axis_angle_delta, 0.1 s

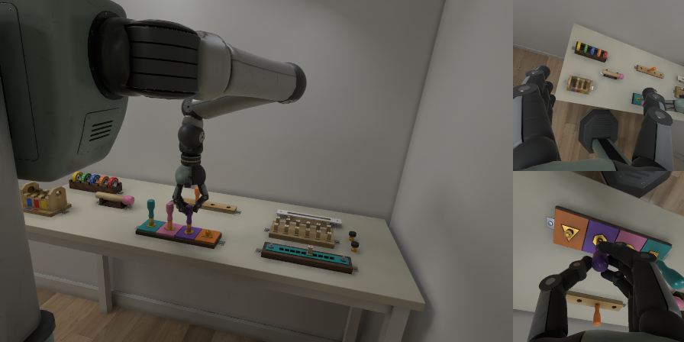R 424 -174 107, 1 0 -100, -27 96 0, 18, tips 0 -16 144, 23 9 144, 0 19 147, -23 9 144. L 432 383 439, 62 -18 -77, 2 -97 25, 126, tips 0 76 145, 23 -74 147, 0 -74 147, -23 -74 147. Base. Camera -411 -427 520, 95 6 -30, 9 -99 9

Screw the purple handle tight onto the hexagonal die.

right position: -0.1 -0.1 -0.1; rotation: 0.00 0.00 -1.00 28.5; gripper: 0.3; thumb: 0.0 0.9 -0.4; index: 0.0 0.0 0.0; middle: 0.0 -1.3 -0.4; ring: 0.0 0.0 0.0
left position: 0.0 0.0 0.0; rotation: 0.60 -0.78 -0.19 0.1
base: 0.0 0.0 0.0
